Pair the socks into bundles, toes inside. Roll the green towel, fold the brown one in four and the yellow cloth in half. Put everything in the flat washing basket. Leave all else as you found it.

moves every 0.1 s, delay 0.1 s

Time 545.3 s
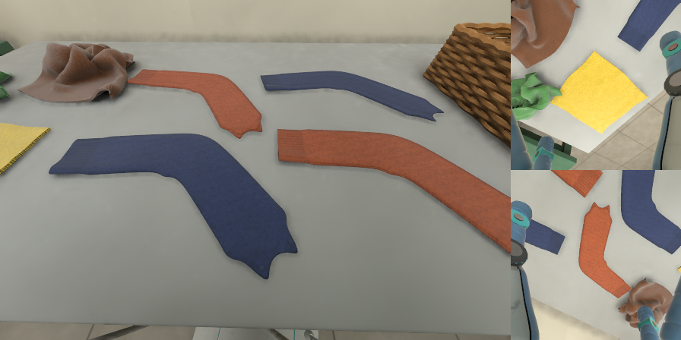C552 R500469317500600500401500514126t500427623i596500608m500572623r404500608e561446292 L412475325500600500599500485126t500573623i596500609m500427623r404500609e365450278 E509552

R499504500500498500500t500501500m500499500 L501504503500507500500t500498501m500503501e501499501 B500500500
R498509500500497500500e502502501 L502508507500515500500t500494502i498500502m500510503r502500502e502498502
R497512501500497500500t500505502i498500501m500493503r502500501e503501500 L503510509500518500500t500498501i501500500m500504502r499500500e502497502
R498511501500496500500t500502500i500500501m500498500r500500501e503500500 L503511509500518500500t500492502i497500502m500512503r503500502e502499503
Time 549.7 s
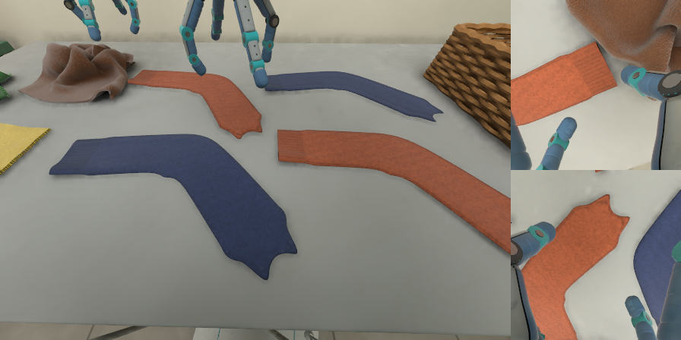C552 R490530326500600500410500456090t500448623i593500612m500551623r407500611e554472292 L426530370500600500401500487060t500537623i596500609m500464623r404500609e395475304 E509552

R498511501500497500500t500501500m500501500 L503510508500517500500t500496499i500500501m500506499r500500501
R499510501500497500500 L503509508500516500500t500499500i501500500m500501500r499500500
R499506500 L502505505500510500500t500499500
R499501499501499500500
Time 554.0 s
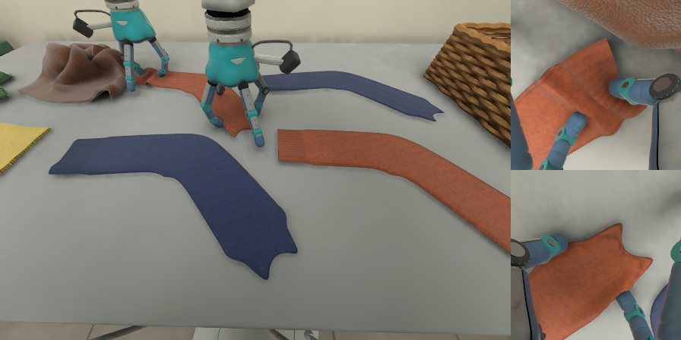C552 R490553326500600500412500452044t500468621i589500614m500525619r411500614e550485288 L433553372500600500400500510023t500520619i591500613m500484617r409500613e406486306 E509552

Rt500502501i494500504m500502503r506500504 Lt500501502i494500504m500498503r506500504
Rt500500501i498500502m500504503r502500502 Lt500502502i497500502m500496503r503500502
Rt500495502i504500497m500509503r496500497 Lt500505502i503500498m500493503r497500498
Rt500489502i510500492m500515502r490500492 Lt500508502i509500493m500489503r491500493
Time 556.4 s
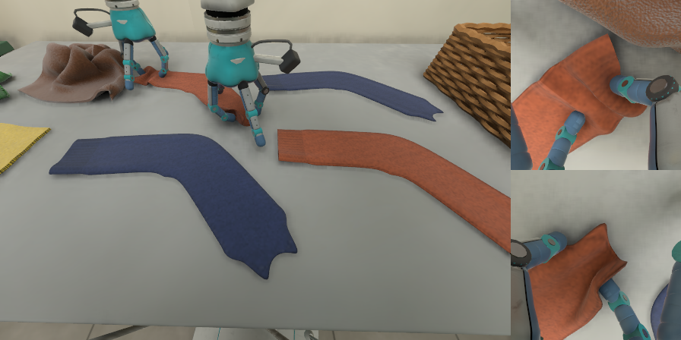C552 R489553326500600500412500452028t500462623i591500613m500504614r408500612e550485289 L433553372500600500400500510037t500526623i596500609m500476623r404500609e406486306 E509552

Rt500495502i507500494r497500497 Lt500502501
Rt500495502r498500498 Lt500499500m500500501
Rt500495501i503500497m500510501r498500498 Lt500494498i498500502m500507498r502500502
R500499500m500508501 L500499500t500491497i495500504m500511496r505500504
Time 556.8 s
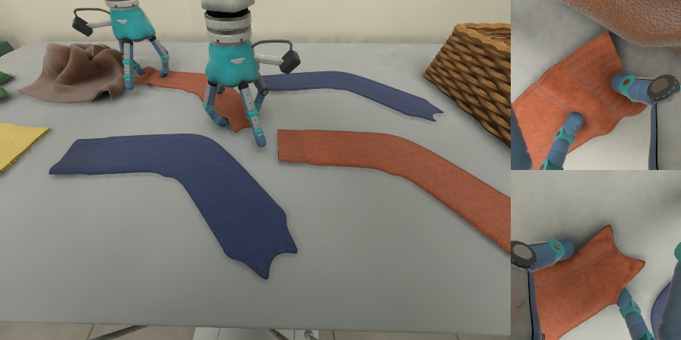C552 R489553326500600500412500452053t500466623i595500609m500532622r408500612e550485289 L433552372500600500400500510039t500527623i596500609m500475623r404500609e406486307 E509552

Rt500496501i501500499m500507501r498500498 Lm500511496
Ri503500497r498500498 Lt500495499i495500504r505500504
Ri503500497r498500498 Lt500497499i495500504m500504499r505500504
Rt500499500i503500497 Lt500497500i495500504m500503500r505500504
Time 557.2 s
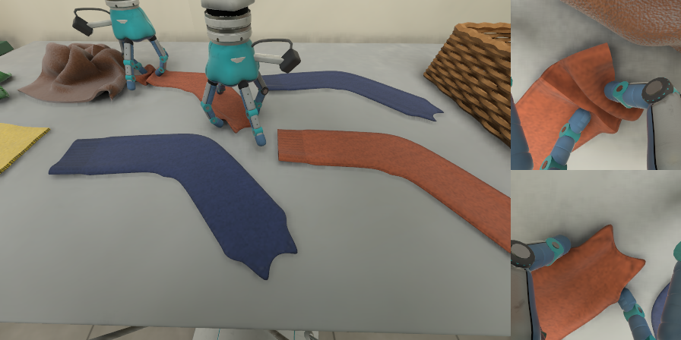C552 R489553326500600500412500452061t500462624i594500610m500537623r409500613e550484288 L433553372500600500400500510021t500519621i591500613m500485619r409500613e406486306 E509552

Lt500500501i494500504m500500501r506500504
Rt500500499m500502501r496500497
Li498500501m500498502r502500501
Rt500502500m500501501 Lt500501501m500498502
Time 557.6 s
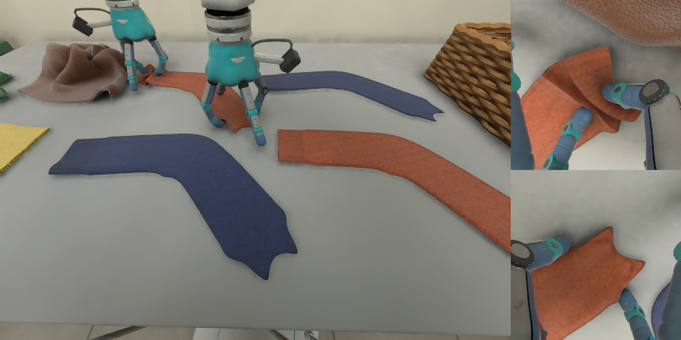C552 R489553326500600500412500452063t500462623i594500611m500538623r409500613e550484289 L433553372500600500400500510018t500518621i584500618m500486620r416500618e406486306 E509552

Rr497500497 Li502500499m500497502r498500499
Rr497500497 Li504500497r496500497
R500500499t500502500i502500498m500499500 Li505500497m500499500r495500497
R500501499t500505499m500493499 L499499499t500499500m500501500
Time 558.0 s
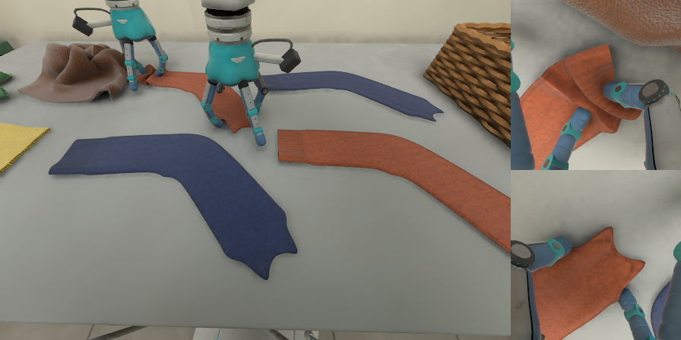C552 R489553326500600500412500452061t500464623i594500611m500538623r407500612e550484289 L433552372500600500400500510021t500518622i587500616m500484622r413500616e406486307 E509552

R500502499t500511497i499500500m500484496r499500499 L499500498t500498499i502500498m500502499r498500498
R501502499t500519493i498500502m500472490r501500501 Lt500491496i502500498m500512494r498500498
Rt500525489i496500503m500464483r503500503 L500500499501500500500t500484491i500500499m500523486r500500499
Rt500521491i496500503m500472486r504500503 Lt500480488i499500500m500528480r501500500
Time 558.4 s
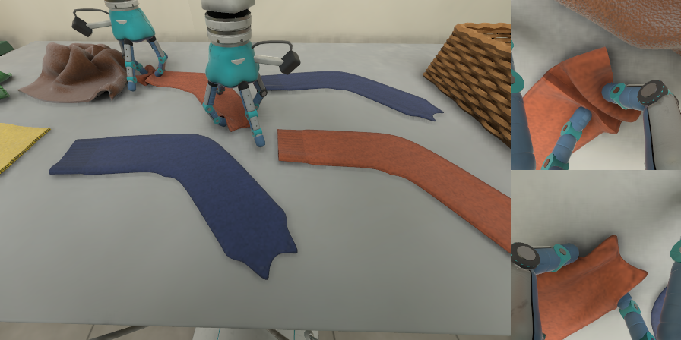C552 R489554326500600500412500452035t500475620i591500613m500524620r408500613e550485288 L433553372500600500400500510015t500515621i589500615m500487620r411500615e406486306 E509552

Rt500514495i496500503m500483492r505500503 Li499500501m500521485r501500501
Rt500509498i495500503m500491498r504500503 Li499500500r501500500
Rt500511496m500488495r505500503 Lt500486491
Rt500515493i497500502m500484492r505500503 Lt500484490i499500500m500521485r501500500
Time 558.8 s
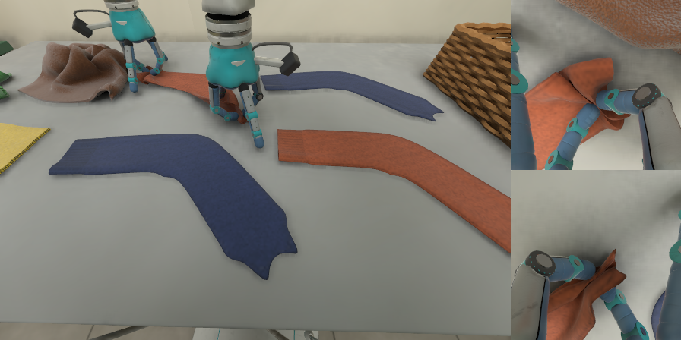C552 R490554326500600500412500452002t500490617i587500616m500505613r413500616e550485288 L433553372500600501400500510000t500509619i585500617m500495617r415500617e405486306 E509552

Rt500518491i496500502m500482490r503500502 Lt500483489i495500503m500521484r505500503
Rt500519489i496500502m500481488r503500502 Li494500503m500522484r506500503
Rt500521488m500479486r503500502 Lt500482488i494500503m500523482r506500503
Rt500521486i496500502m500477484r502500501 Li496500502r504500502
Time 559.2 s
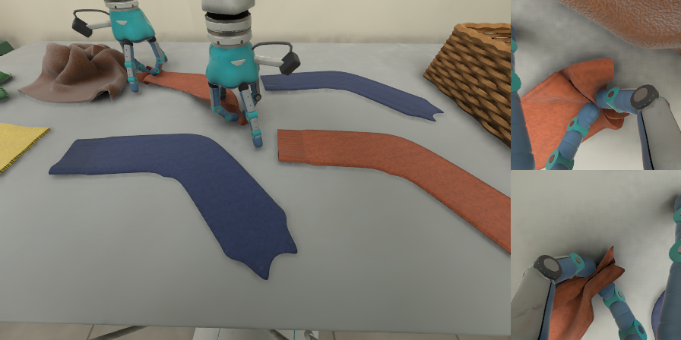C552 R489553326500600500412500452001t500490621i581500620m500505617r418500619e550485288 L433553372500600501400500510000t500509620i580500620m500496618r420500620e405486306 E509552

Rt500521486i496500502 Lt500481487i496500502r504500502
Rt500522484m500476481
Rr501500500
Ri498500501 Lm500524480
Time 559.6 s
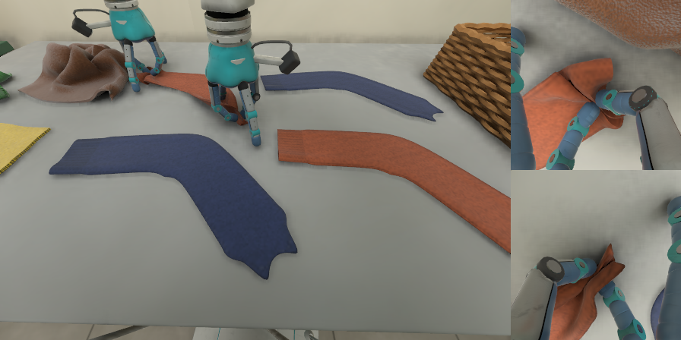C552 R489553326500600500412500452001t500491622i577500621m500505618r419500620e550485289 L433553372500600501400500510000t500508620i576500622m500495619r424500622e405486306 E509552

R501497499m500475480r502500501 L501497499
R501488499r503500502 L501488499
R500480500r504500502 L503480498
R500476499r502500501 L504476497
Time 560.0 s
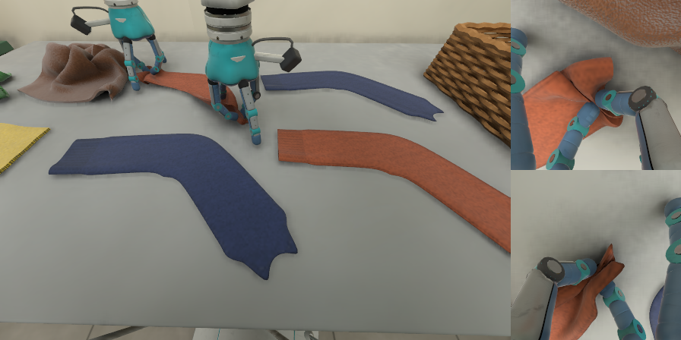C552 R490550326500600500412500452001t500491622i576500622m500505619r421500621e551483289 L433550372500600501400500510000t500508620i576500622m500495619r424500622e404484306 E509552

R501476498 L506477496
R501477499 L507477495
R502477498 L508477495
R504477496 L510477493
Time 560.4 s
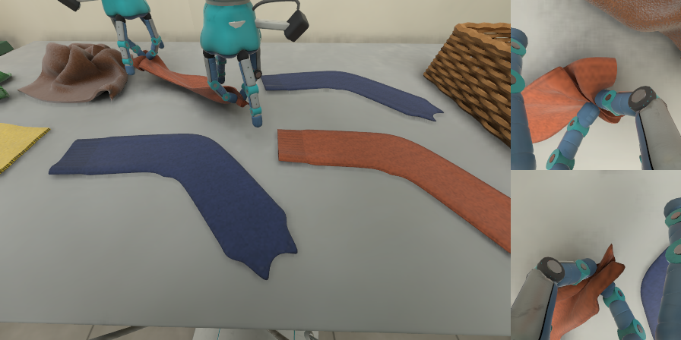C552 R490542326500600500412500452001t500491622i576500622m500505619r423500622e553479290 L436541371500600501400500510000t500508620i576500622m500495619r424500622e402481306 E509552

R508478494 L512478491
R513478492 L515478489
R518478489 L518478487
R523478486e530488503 L521479485
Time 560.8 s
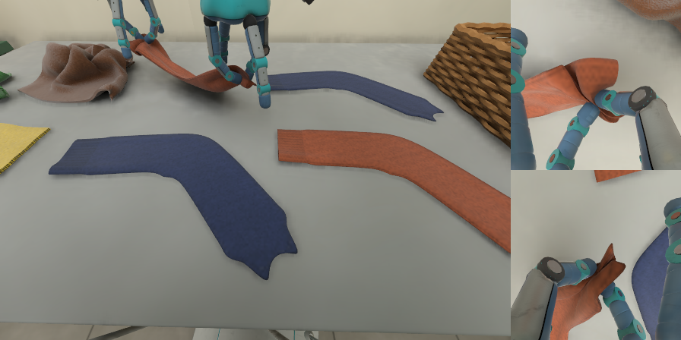C552 R493533323500600500412500452001t500491622i576500622m500505619r423500622e559475292 L441532367499600501401499510000t500508620i576500622m500495619r424500622e401478306 E509552

R526479484e532487502 L523479484
R528479482 L525479483
R524483484 L522482484
R514490491 L512490490
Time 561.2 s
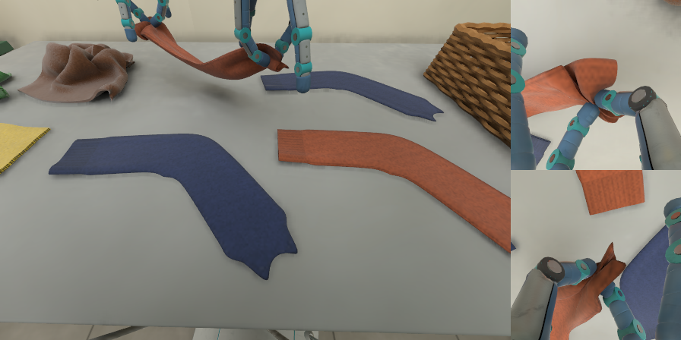C552 R506523316500600501412500452001t500491622i576500622m500505619r423500622e576469293 L452523360499600501401499510000t500508620i576500622m500495619r424500622e402474307 E509552

L503496497
L500499500499500499500
hold
L500498499
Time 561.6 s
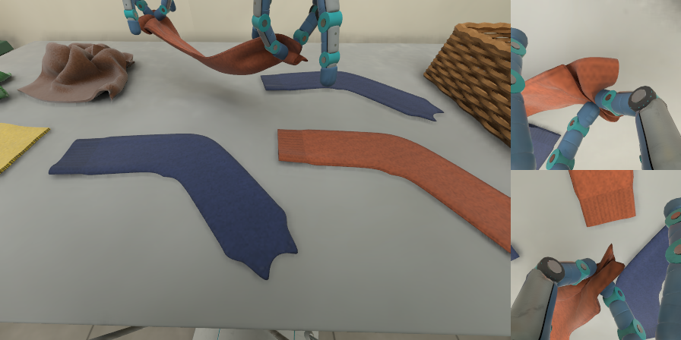C552 R508522315500600500412500452001t500491622i576500622m500505619r423500622e577469292 L454521358500600500400500510000t500508620i576500622m500495619r424500622e403474308 E509552

hold
hold
hold
hold
hold
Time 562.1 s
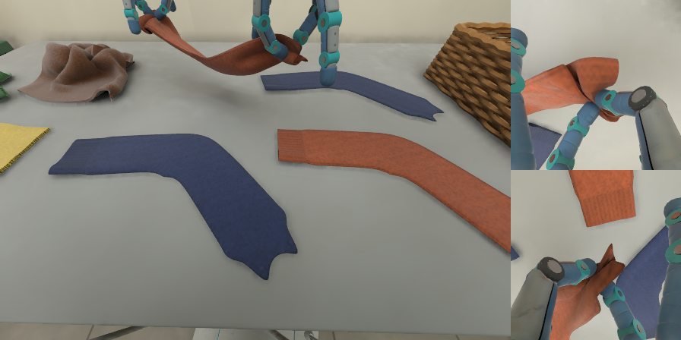C552 R508522315500600500412500452001t500491622i576500622m500505619r423500622e577469292 L454521358500600500401500510000t500508620i576500622m500495619r424500622e402474308 E509552

B500500492
B500500476
L501499499501500500500 B500500458
L502498499 B500498446
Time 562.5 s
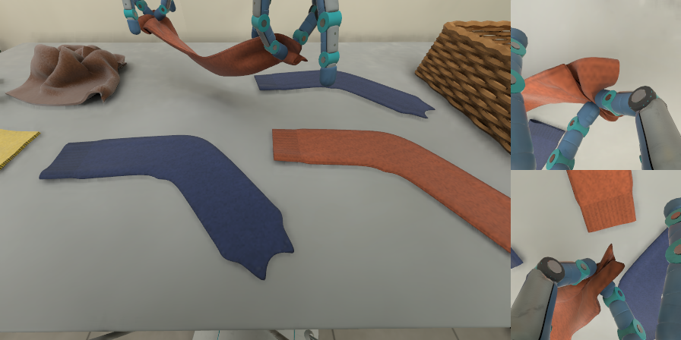C552 R508522315500600500412500452001t500491622i576500622m500505619r423500622e576469294 L454521358500600500400500510000t500508620i576500622m500495619r424500622e401474306 E509552

R501499500 B500496442
L501499500 B500495446
B500492459
B500490478
